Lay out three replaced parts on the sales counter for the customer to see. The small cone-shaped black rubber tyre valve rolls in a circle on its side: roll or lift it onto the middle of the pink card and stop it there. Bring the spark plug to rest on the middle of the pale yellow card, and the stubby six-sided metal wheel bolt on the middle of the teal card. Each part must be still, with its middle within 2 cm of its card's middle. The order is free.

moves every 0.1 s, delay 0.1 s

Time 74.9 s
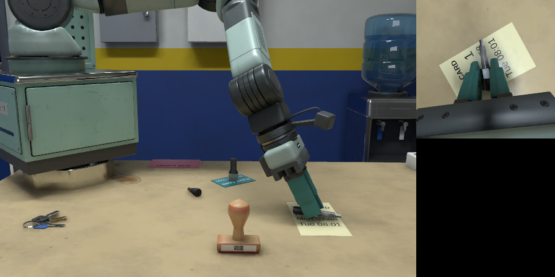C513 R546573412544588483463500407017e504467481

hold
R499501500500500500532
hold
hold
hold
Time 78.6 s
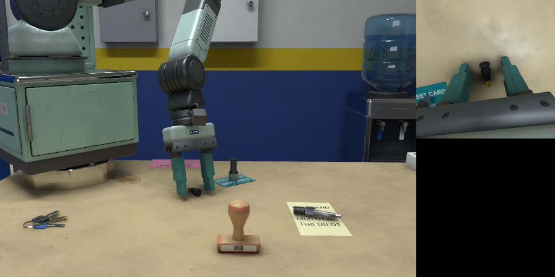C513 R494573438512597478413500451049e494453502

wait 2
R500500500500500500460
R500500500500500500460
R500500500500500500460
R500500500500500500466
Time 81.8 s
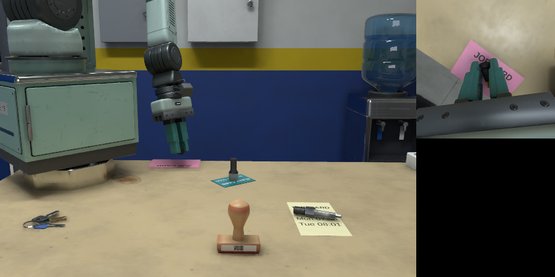C513 R481567491518597481428499430016e459434530

R498516503e507516505
R499509501e505509502
Re502504501
hold
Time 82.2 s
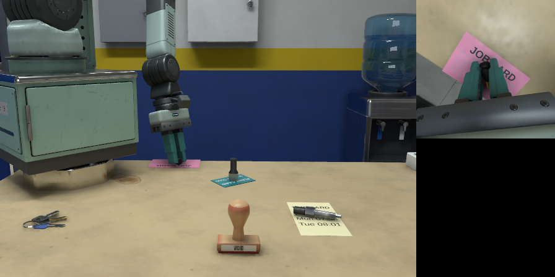C513 R480573492518597481428500430016e460441533

hold
R500500500500500500534
hold
hold
hold
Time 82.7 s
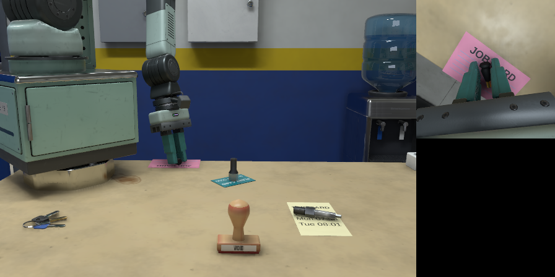C513 R480573492518597481428500430028e460441533

hold
hold
R501498500
R503490500
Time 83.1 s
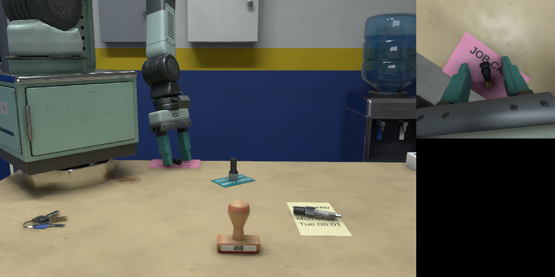C513 R480573492518597481428500430050e460441533

R507480500e494478490
R514471500e494468483
R522466501e498462473
R530466500e506461462
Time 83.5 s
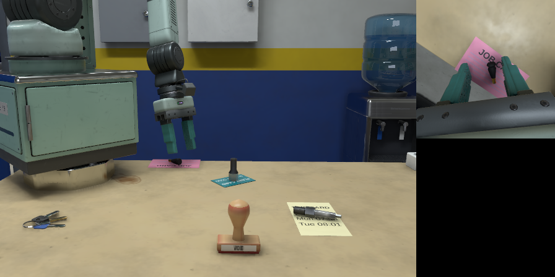C513 R484564492518597481428500430050e459433529

R535469500
R535475500500500499500
R529481500
R515491500
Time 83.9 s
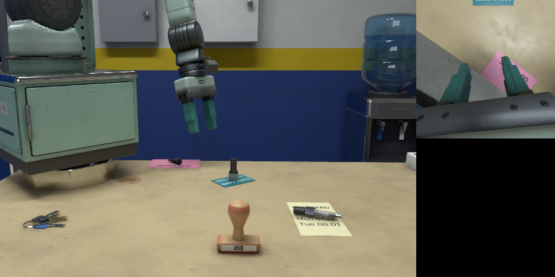C513 R498552492518597481428500430050e463418512

hold
hold
hold
hold
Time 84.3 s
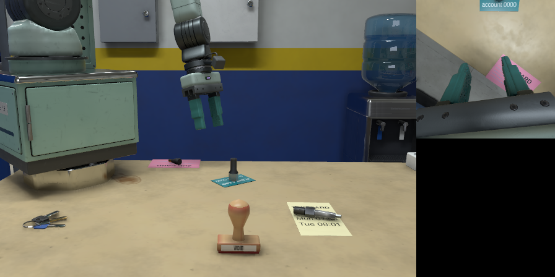C513 R500550492518597481429500430050e465416507

R500500500
hold
hold
hold
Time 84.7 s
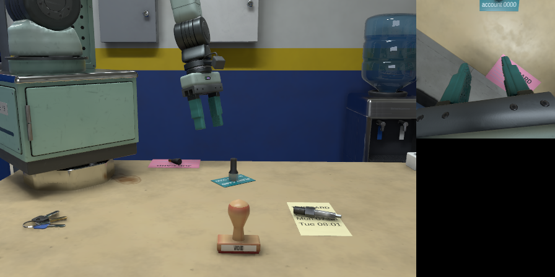C513 R500550492518597481428500430050e465416507

hold
hold
hold
hold
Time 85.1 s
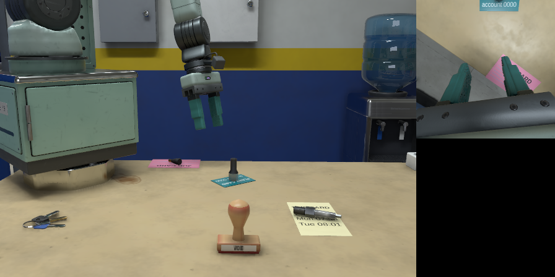C513 R500550492518597481428500430050e465416507

done
